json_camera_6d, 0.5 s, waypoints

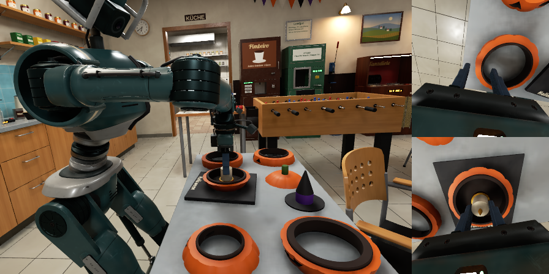R 66 101 746, 5 97 25, -9 25 -96, 36. L 74 18 1044, 7 97 24, -9 25 -96, 46. Base. Camera 350, -6 -97 -24
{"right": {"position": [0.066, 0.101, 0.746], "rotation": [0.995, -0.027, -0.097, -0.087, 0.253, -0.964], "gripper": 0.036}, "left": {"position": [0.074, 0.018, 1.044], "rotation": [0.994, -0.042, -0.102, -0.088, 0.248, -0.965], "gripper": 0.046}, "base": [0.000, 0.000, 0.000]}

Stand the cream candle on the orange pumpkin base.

{"right": {"position": [0.064, 0.105, 0.745], "rotation": [0.996, -0.040, -0.085, -0.073, 0.254, -0.965], "gripper": 0.026}, "left": {"position": [0.074, 0.018, 1.044], "rotation": [0.994, -0.041, -0.101, -0.088, 0.248, -0.965], "gripper": 0.046}, "base": [0.000, 0.000, 0.000]}
